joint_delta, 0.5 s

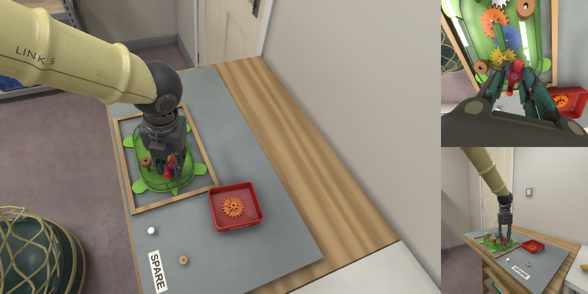R joints 150 5 2 102 -7 -48 131, 745 -239 78, 1 0 -100, 80 -59 1, 31. Torso joints 462. Camera 668 -559 594, 32 49 -81, 88 -48 6

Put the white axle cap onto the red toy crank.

R528503493501503474491500
